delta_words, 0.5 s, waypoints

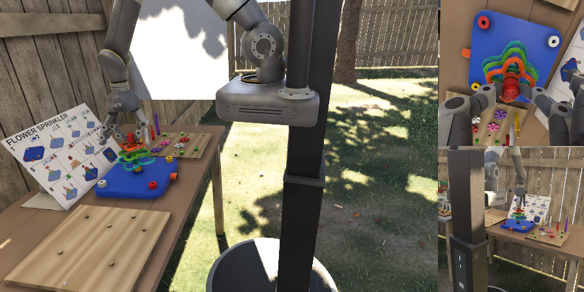R -356 379 917, 0 100 0, -100 0 -5, 23, tips 0 -24 175, 30 97 175, 0 22 177, -30 100 175. Base. Camera 559, -2 43 90, 100 5 0

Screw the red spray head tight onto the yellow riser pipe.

R up 1 cw 67 close 14t500526489i500498501m500463481r500500500 B500500501
